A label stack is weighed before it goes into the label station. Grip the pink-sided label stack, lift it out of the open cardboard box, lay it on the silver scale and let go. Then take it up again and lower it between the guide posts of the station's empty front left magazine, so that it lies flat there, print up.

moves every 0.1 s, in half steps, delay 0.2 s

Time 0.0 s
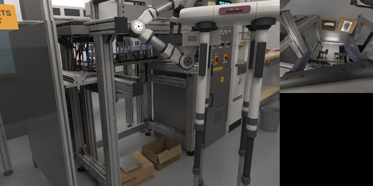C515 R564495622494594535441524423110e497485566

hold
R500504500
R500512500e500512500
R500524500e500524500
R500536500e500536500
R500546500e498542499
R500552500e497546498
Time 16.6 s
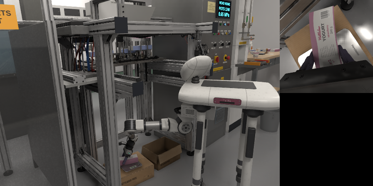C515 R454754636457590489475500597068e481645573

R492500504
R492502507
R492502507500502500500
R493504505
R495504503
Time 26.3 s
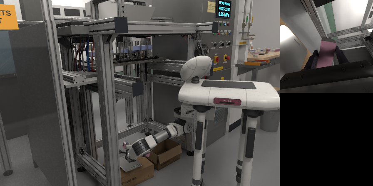C515 R464724647477514596499401515051e498657524

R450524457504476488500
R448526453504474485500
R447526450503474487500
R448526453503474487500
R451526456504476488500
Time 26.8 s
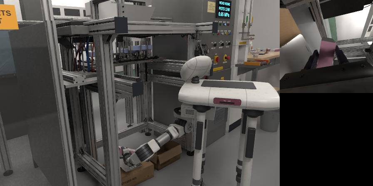C515 R453730637461515591489401512051e504664519

R462524464503480490500
R473526473503486492500
R486524486502492494500
R493524492
R498514499
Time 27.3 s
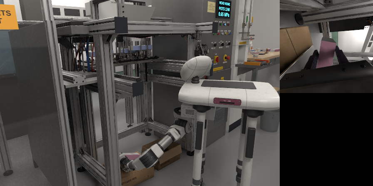C515 R442737627446517582479402507051e509672516

hold
R502498501
hold
hold
hold
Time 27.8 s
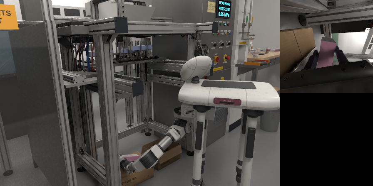C515 R441740625445518581478403506051e509673517

R500500500502500501527
hold
R500498500500500500500
hold
R500498500
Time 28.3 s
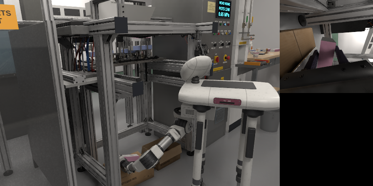C515 R441740625445517581479402506050e509674517

hold
hold
hold
R495502503499500502500
R484510508498500506500
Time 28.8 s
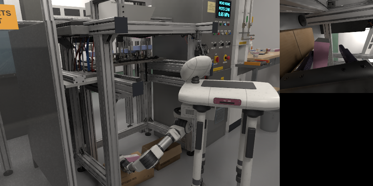C515 R441740625445518581478403506078e509674517

R480516512497502508500
R482518516495502509500
R484518520495502509500
R485518522495500509500e482510529
R487518523495500506500e478502531
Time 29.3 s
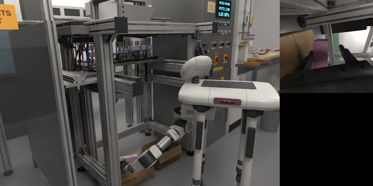C515 R438743628445517582483402509078e506676521

R487518523495502506500e483506528
R491518521496502505500e488512524
R494518513498500503500e490510523
R498518506499500502500e491502518
R500518503e494504513
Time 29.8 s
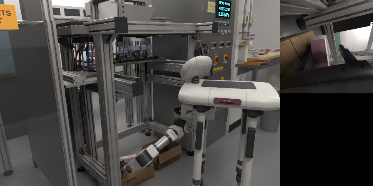C515 R434748634445517582490401513078e502678528

R500514500e498504506
hold
hold
hold
R505500507494502508460
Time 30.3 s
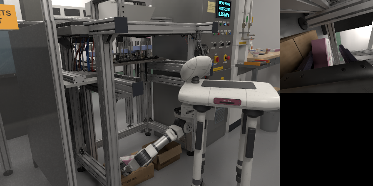C515 R434751635445517582491401514078e500679531

R507500511490502515460e495498506
R507500508493502512460e494496508
R503500502496500505460e496496505
R500498500499500502460e500498500
R500500500500500500460
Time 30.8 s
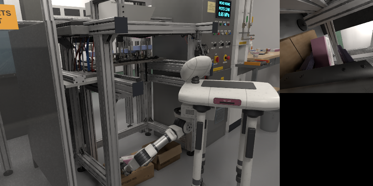C515 R435752636444517581498402519054e500679532

R498500499500500500490
R500498500500500500490
R500498500500500500490
hold
hold
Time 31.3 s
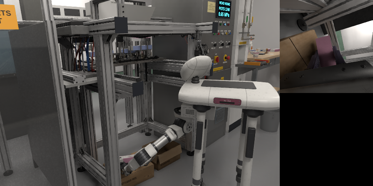C515 R435752636444517581498402519039e500679532

hold
hold
hold
hold
R500478500e507498485
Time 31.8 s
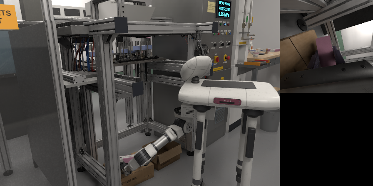C515 R435752636444517581498402519039e500679532

R502456501e512490472
R511436506505504494500e514478463
R528428512507508488500
R554436522512516482500
R575448534512522479500
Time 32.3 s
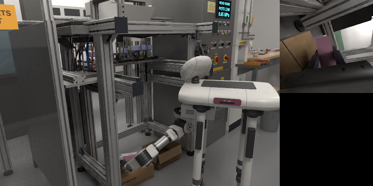C515 R436745636445517582497402519039e502677527

R587456541510530485500
R589454543505532494500
R580462538502530501500
R565470531499526504500
R547478522498520506500
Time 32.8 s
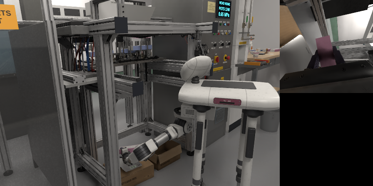C515 R454731645465517592489402514039e499664525

R532484515499514504500
R518492507
hold
hold
hold
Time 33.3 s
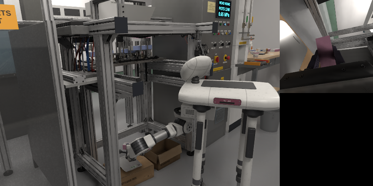C515 R465726650479517596496401517039e496657527

R500496500500500497500
R500486500e499484502
R500472500e499470502
R500460500e499458502
R500452500e500452500
R500440500e500444497
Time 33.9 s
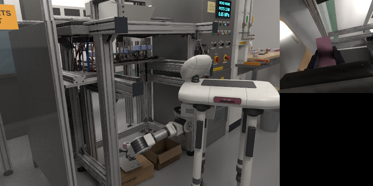C515 R466722650479518596496402517039e496652527

R500448500e500450497
R500458500e500460500
R500460500e502460501
R500452500e499452502
R502456501e499454502
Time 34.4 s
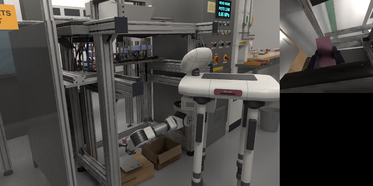C515 R466711650479518596495402517039e496643527

R502454501e499454502
R500456500e499454502
R500454500e499454502
R500456500e499456502
R500456500e500458500
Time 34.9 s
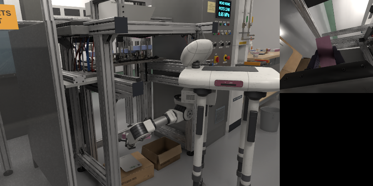C515 R466699650479518596496402517039e496631527

R500458500e500458500
R500462500e499458502
R500474500e498468506
hold
hold
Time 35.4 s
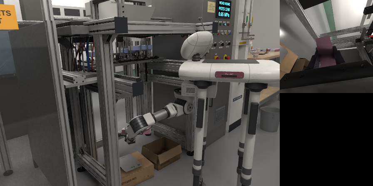C515 R465688650479518596496402517039e496619527

hold
hold
hold
R519492505500506503500
R540486511499514507500
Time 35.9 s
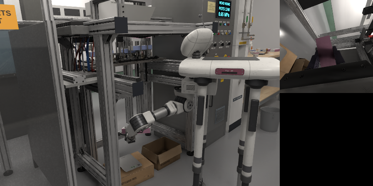C515 R465688650479518596496402517039e496619528

R562482519497522513500
R577480523495526519500
R593480525496528525500
R604478527498526524500
R606470534503522525500
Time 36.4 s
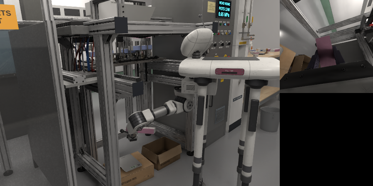C515 R479684654493519598511403520039e494615529

R603456541507518523500
R591440549512514520500
R577424554518512517500
R563410555520510513500
R553402552520510511500
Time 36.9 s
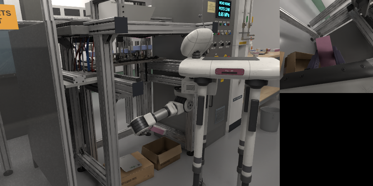C515 R503676663505515599534407513039e498624526

R541394548519508508500
R535390543521508506500
R527384537521506506500e523578523
R523382532519506505500e525582533
R517380524520504503500e523576539
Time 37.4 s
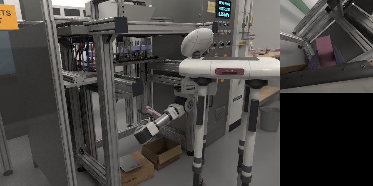C515 R516651676513499599545411493039e502640529

R515378520519504502500
R513378513518504499500
R508378506518502499500
R504378501517500498500
R500378497515500497500
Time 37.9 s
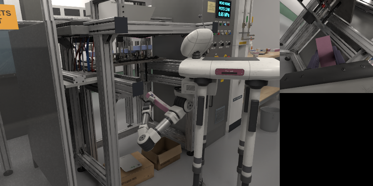C515 R521621682518484597548415477039e506658539

R495378491513498493500
R491378485515496491500
R482380481514492488500
R475382477514488486500
R468384472514486483500e480486561
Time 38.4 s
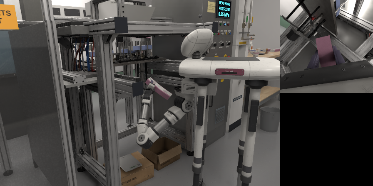C515 R521589681517471594546418467039e504663555

R461386469513484480500e474478556
R453390465513480480500e472470554
R445394464513476480500e472466557
R436398462515474481500
R430402462513472480500
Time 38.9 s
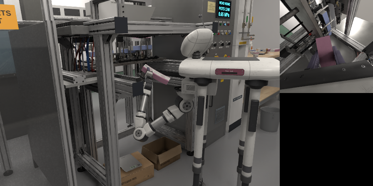C515 R511557673497459591538415463039e496656573

R422408463512470479500
R416412464511468480500
R408418468506466479500
R404424472503464480500
R402430478499464479500
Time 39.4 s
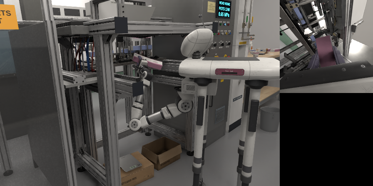C515 R492533664466453582534413464039e488640582

R398436483496466476500
R400440487494468475500
R404446492494470475500
R411454496494474475500
R423460497494478475500
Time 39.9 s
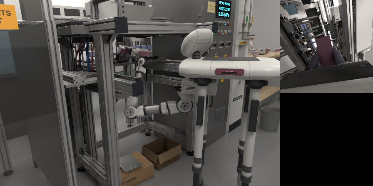C515 R469517659438463569526407474039e483621585

R443470498496484479500e498422483
R462480500498488486500e497440465
R501494496503500500500
hold
R498496496
